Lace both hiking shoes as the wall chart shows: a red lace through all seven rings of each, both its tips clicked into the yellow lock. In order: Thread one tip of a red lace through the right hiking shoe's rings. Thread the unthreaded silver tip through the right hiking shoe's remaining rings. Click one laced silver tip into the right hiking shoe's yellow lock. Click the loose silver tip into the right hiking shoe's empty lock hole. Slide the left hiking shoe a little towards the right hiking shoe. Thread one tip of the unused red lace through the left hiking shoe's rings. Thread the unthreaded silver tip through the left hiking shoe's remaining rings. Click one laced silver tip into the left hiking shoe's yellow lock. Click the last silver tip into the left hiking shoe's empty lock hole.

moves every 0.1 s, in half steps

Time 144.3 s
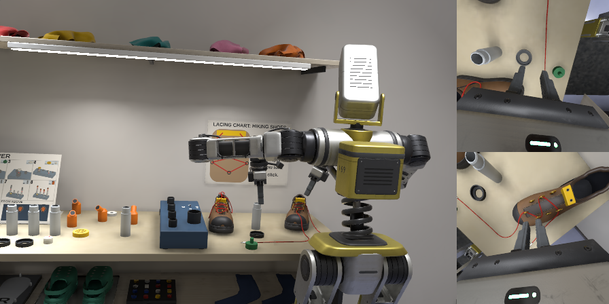C508 R590601703464593511534502594013e675571676 L537603658510599499497500400032e479546608

R464498544507470509500 L434510437500492513500
L442520444500494513500
R498502501501498502500 L457534455500496510500
R500502500 L467548468499498506500
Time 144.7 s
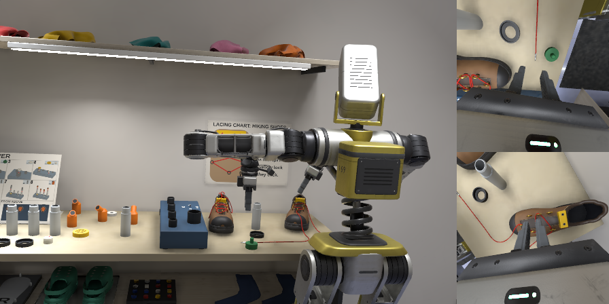C508 R585601708459591509521500598013e672570677 L525606646502600500502500400032e477541591

L479566481
L491580492
L499586498
L500582500
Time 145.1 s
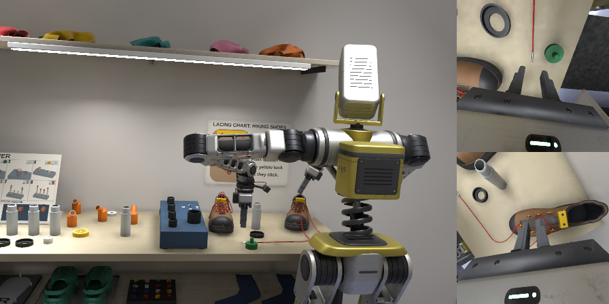C508 R585601708459591509520500598013e672570677 L521624643500600500502500400032e478544591

L500550500
L500516500
hold
hold
hold
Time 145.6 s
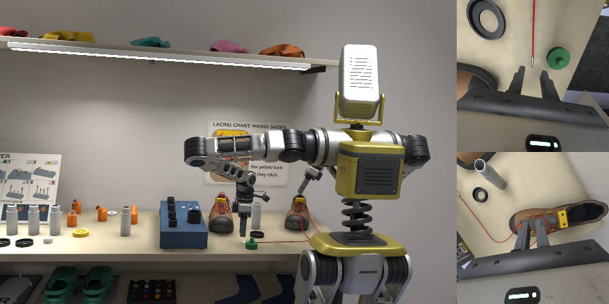C508 R585601708459591509520500598013e672570677 L522631643500600500502500400032e478547593

L498522501500504500487
L498544504500508500500
L500542503500506500500
L501528502
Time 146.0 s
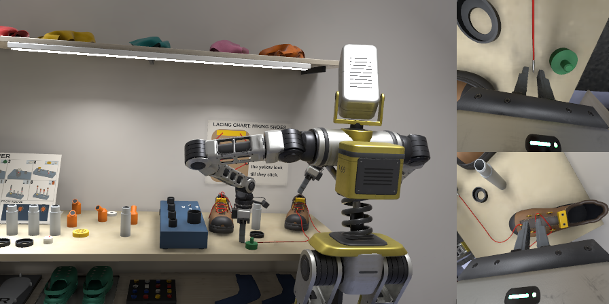C508 R585601708459591509520500598013e672570677 L521637643500600500499500400019e478550595

L501514502
hold
hold
L500504500500500500481
hold
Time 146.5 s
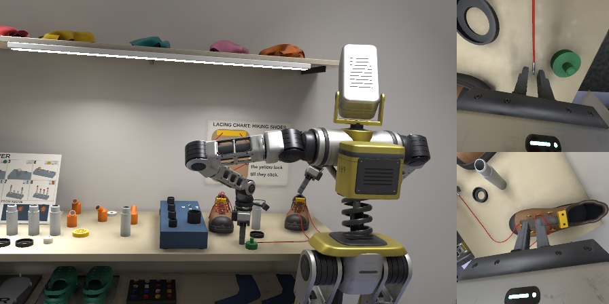C508 R585601708459591509520500598013e672570677 L521639643500600500498500400019e479550596

hold
hold
hold
hold
R503500498500500497500 L500476500
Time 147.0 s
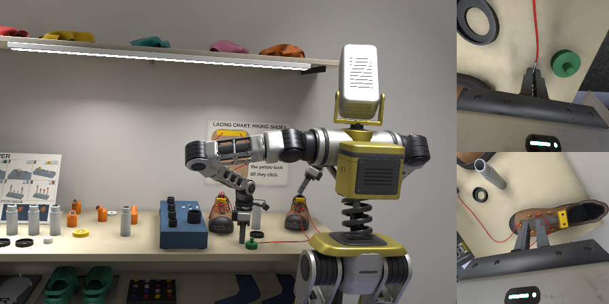C508 R585601708459591509520500598013e672570677 L521639643500600500498500400004e479550596

R506500495503500495500 L500448500
R509500495503500495500 L508438504
R509500495503500495500 L520448509500502497500
R507500497503502495500 L547470529503504490500e503504533
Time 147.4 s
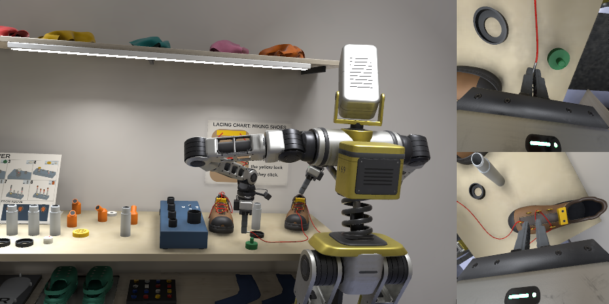C508 R587601707462592511520497598013e673570678 L523627644501600500498501400004e478547594

R506500495503502495500 L575490545504506486500e507522561
R506502495502500493500 L585498552506508485500e515536570
R509502495502500493500 L584500553505508483500
R508500494503500495500 L574502561505508483500
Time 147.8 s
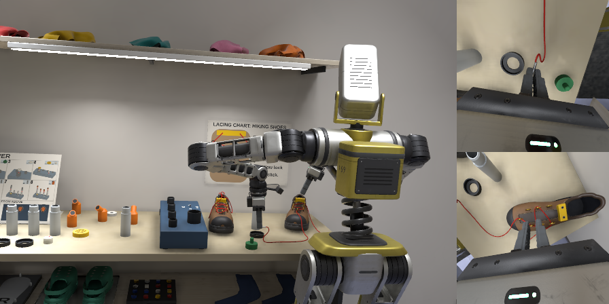C508 R588601706467593513521494598013e673569678 L541626655512599503493504400004e481553608

R509500495503500495500 L564500574505508483500
R507500497503500495500 L549500584505508483500
R506500495503500495500 L536498589505508483500
R506500495502500493500 L532494592505506483500
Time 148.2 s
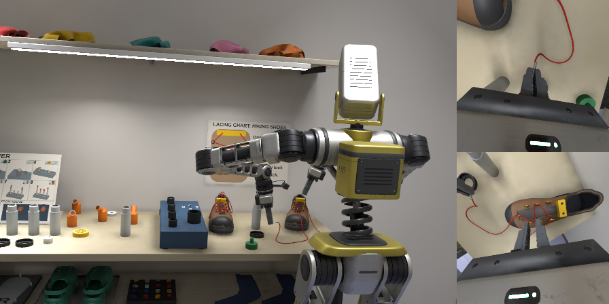C508 R590601705470594516521490597013e673569678 L552626673525597505487509401004e487559622

R506500495502500493500 L534488591504506486500
R505502496503500495500 L536476584504506486500
R505502496505500493500 L538462577504506486500
R505500496503500495500 L547450565504506486500
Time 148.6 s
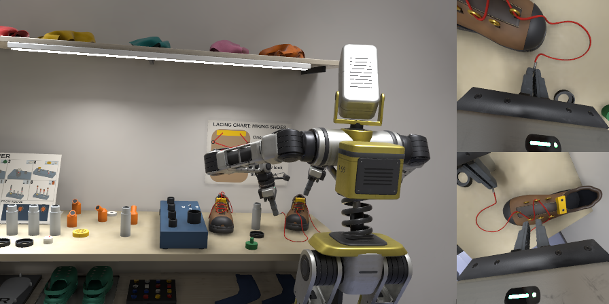C508 R591601704475595519520486597013e673568678 L560621692536593507484513402004e494561634

R505500496503500495500 L557442552503506488500e532486546
R506502498503502495500 L564442536503506488500
R500506497503502495500 L570450523503506488500
R489516499502500496500 L564476523501504492500
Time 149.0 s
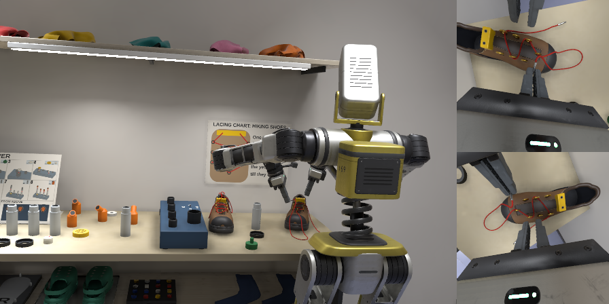C508 R592602704478595521520483596013e672567679 L572610701544590507481516403004e501559643

R480526501 L552500527
R477530503 L532508521
R480524503 L513506510
R487512503
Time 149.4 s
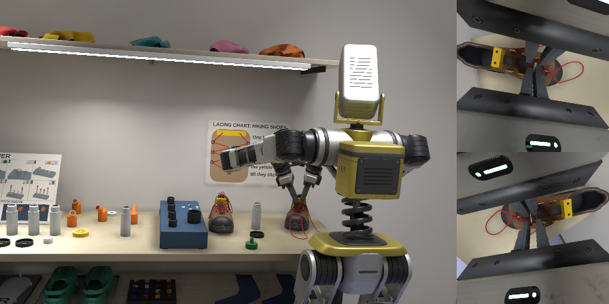C508 R588608704480596521520483596013e668569678 L582609706546589506480517404004e508560649

hold
R500500500
R502500499500500500487
hold
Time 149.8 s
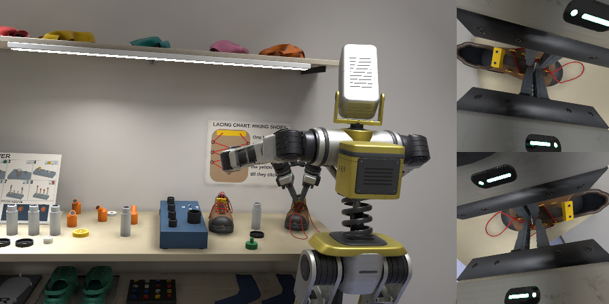C508 R587608704480595522520482596012e668570678 L582609706546589506480517404004e508560649

R500500500
hold
hold
hold
L500500500500500500510
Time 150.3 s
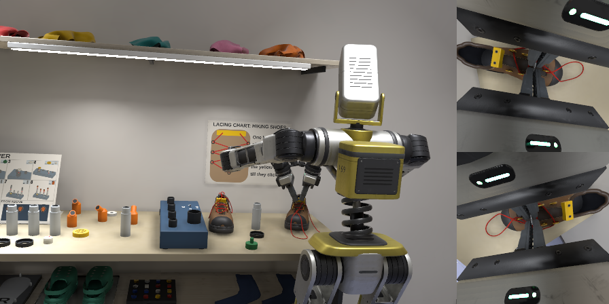C508 R587608704480595522520482596004e668570678 L581609705546589506480517404004e508560649

L500500500500500500509
hold
hold
R500502500 L497506502499502493500
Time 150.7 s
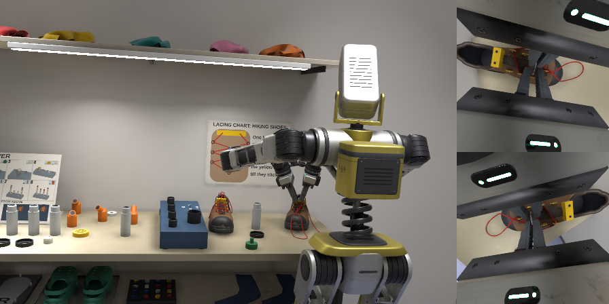C508 R587608704480596521520483596004e667570678 L581609705546589506480517404013e508560649

R503510500 L488516504497504480500
R503516500 L482524507493504469500
R503516500 L482526507492506468500
R503516500 L484526505493506469500
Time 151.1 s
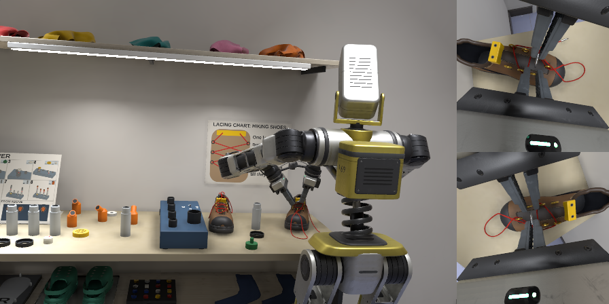C508 R587611704480596521520483596004e668571678 L578614707562578501480517404013e507567645

R500516500 L485526504494504474500
R497518500 L491526502496502483500
R493522501 L500524500498502491500
R494520502 L503518500
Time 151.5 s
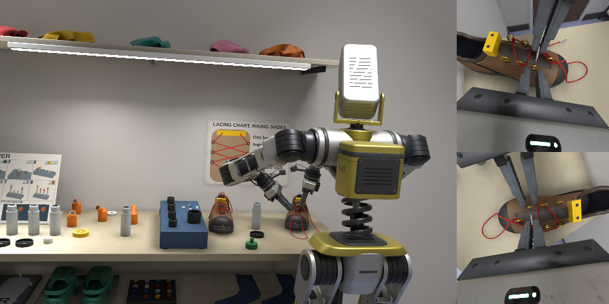C508 R587615704480596521520483596004e668573677 L576619707573568497480517404013e509572643

L503508500
R494504502
R485506504
R479510506 L500500500
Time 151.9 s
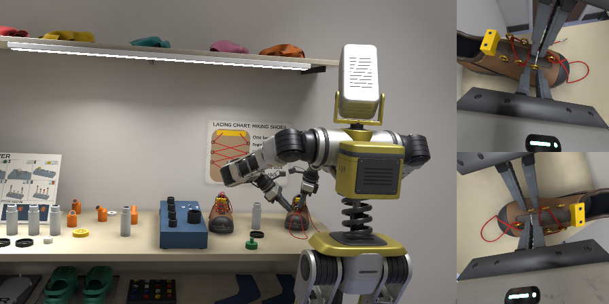C508 R585617705480596521520483596004e666573677 L577620707573568497480517404013e509573643

R479510506
R484506502
R491504502
hold
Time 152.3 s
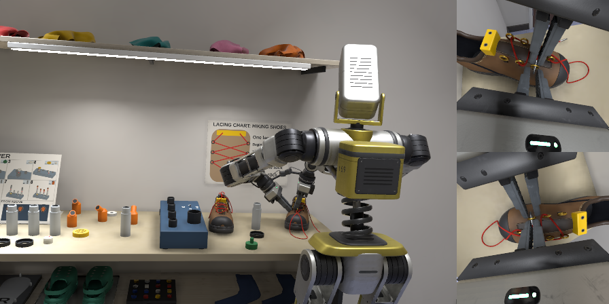C508 R582618706480596522520482596004e663573677 L577620707573568497480517404013e509573643

hold
L500500500500500500487
hold
hold
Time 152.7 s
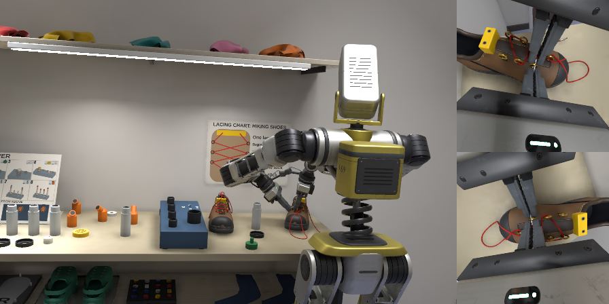C508 R582618706480595522520482596004e662573677 L576621707573569497480517403002e509573643

hold
hold
hold
R500500500
hold
hold
hold
R500500500
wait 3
R500500500500500500510
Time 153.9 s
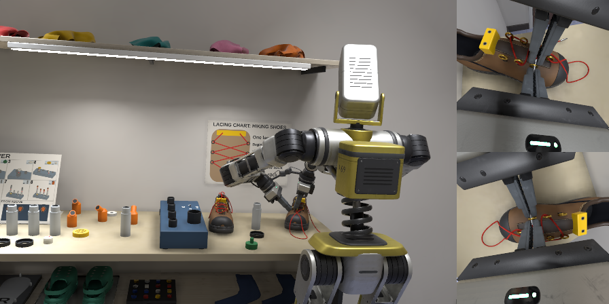C508 R582618706480596522520482596004e663573677 L576620707573569497480517404002e509573643

R500500500500500500509
hold
hold
L500502500
R500496500 L490506503
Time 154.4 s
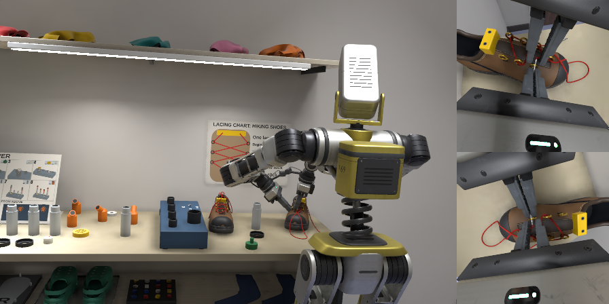C508 R582618706480596522520482596013e663573677 L576621707573568497480517404002e509573643

R500492500 L481510505
R499486498 L475512507
R497482500 L475512507
R497482500 L476512509
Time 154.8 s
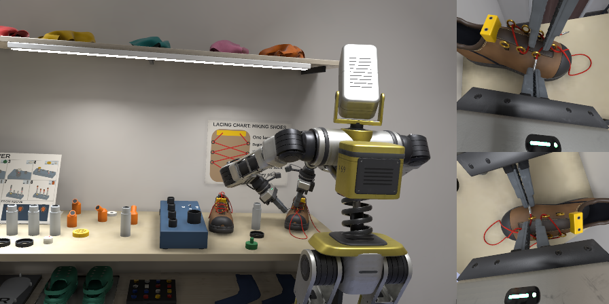C508 R582614706480596522520482596013e662572677 L571623709573568497480517404002e509573643

R496484501 L479510506501500504500
R491490505500500503500 L485496504504498515500
R485498507 L491480502507496525500
R484502505 L496474501507494531500
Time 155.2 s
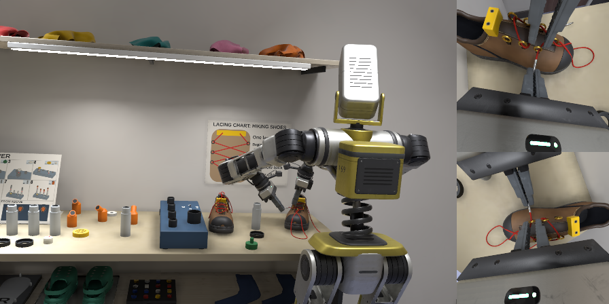C508 R579613706479595521520483596013e661571678 L568621710563577501480518404002e507570643

R484502505501502502500 L494472502507494531500
R484500505501502504500 L494472502507496531500
R484502505 L496474501507496528500
R482506507 L497482500504498517500
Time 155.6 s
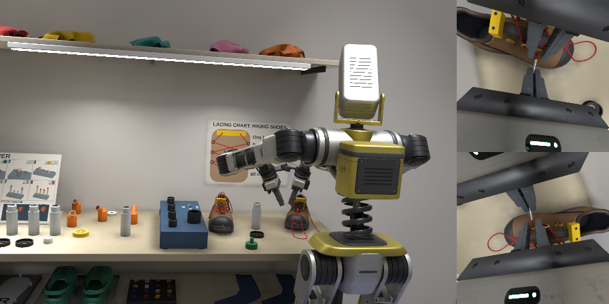C508 R576613708477595522521483596013e658571678 L567615710545589507479518404002e505563645

R483508504 L497492500502500509500
hold
R497502500
R500500500501500502487
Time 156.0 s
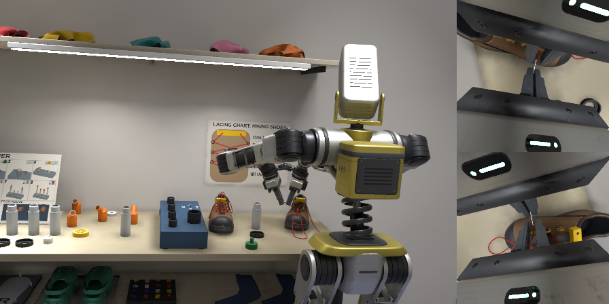C508 R574614708477595522521483596013e655571677 L567615710543590507479518404002e505562645

hold
R500500500500500500500
hold
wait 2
L501500502500498500510
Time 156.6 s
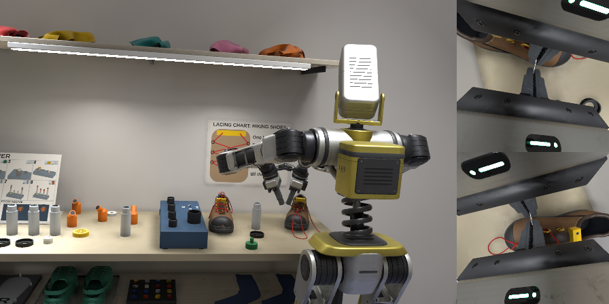C508 R574614708477595522521482596004e656571677 L567615710543590507479517404002e505562645

hold
hold
hold
R508498501501500504500 L504496499501500504500
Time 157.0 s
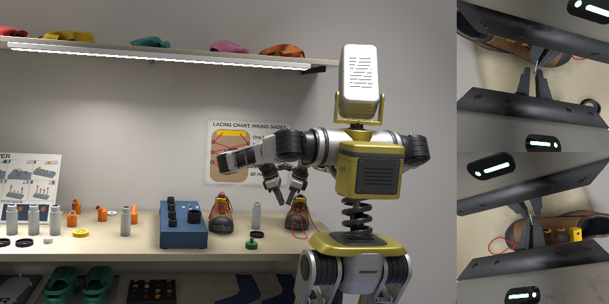C508 R574614708476595522521483596004e655571677 L567615710543590507479518404012e505562645

R534486501504498517500 L524480501502498516500e512474521
R561480503507496528500 L544468503506496526500
R571490502508494532500 L551474503505494535500
R567506503507494535500 L551490503502492534500
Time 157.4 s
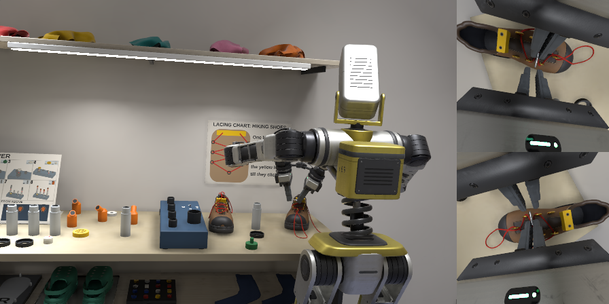C508 R586612708456586526522483596004e675576674 L577610710523597511479516404012e511556652

R562520507507494535500 L551504506499492534500
R560526508508494532500 L551512506499492534500
R551528506507494528500 L545514505498494530500
R537528504505496522500 L535518503497494522500
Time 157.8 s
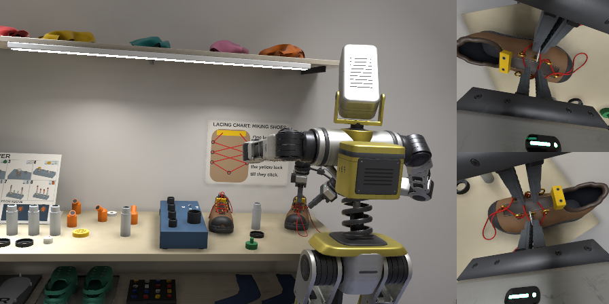C508 R598617709438574527521483596004e695580662 L586612712501599510481510402012e528553662

R515526506 L521524501500496513500
R498522504501500502500 L510526500
R493514501 L503516500
R497504500
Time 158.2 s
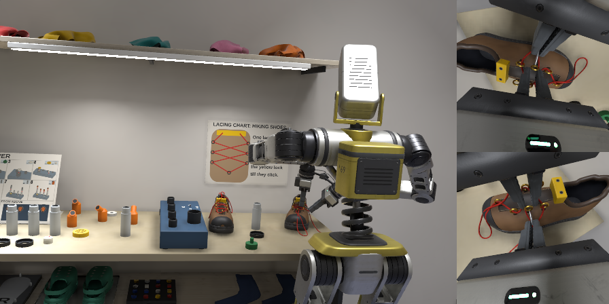C508 R599621710435571527521482596004e697581660 L589616712495599510482509402012e534555663

R491496502
R483492504
R480490503
R481492502
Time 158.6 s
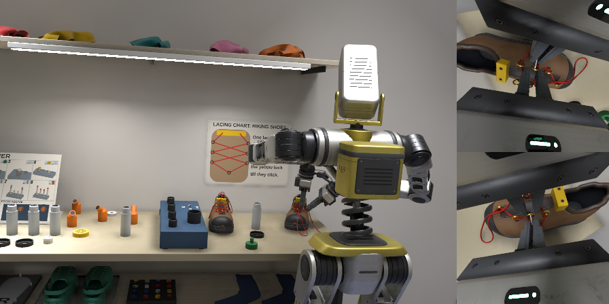C508 R595620711435571527521483596004e695582661 L589616712495599510482509402012e534555663

R488496502
hold
R500498500
L502500499499500498488
hold
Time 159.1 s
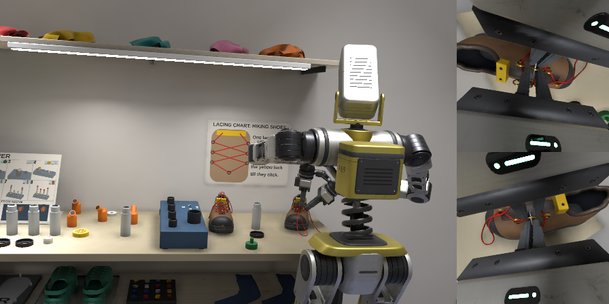C508 R595619711435571528522482596004e694582662 L589616711495599509482509402004e534555663

hold
hold
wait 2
R500500500500500500510
R500500500500500500509
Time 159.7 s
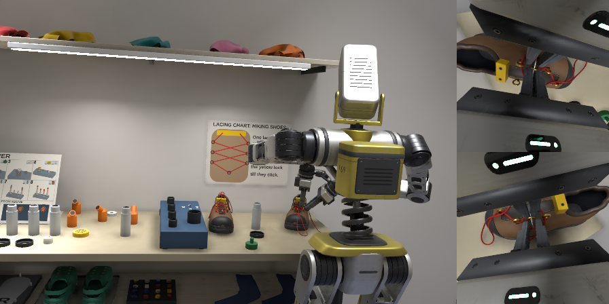C508 R595619711435571528522482596014e694582662 L589616712495599509482508402004e534555663

hold
hold
R500500500 L498500501503502500500
R500494500 L490496503507504499500
R500486500 L480490503512504498500
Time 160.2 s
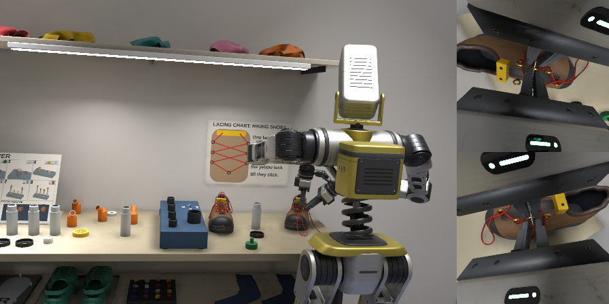C508 R595619711435571527522482596013e694582662 L589616712496599511481510402004e532555663

R500482500 L474486503511504501500
R500484500 L474484503508502504500
R498484501 L475484504505500506500
R494482502499500498500 L475486504
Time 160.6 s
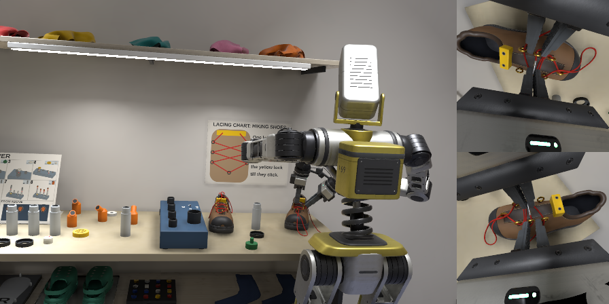C508 R594615711435571528522482596013e694581663 L583613712495598519479517404004e527553662

R484484502497502490500 L485490504498502491500
R478490505495502481500 L495494504495504478500
R475492504494504477500 L497496502493504472500
R477492503495504478500 L497496502493504472500
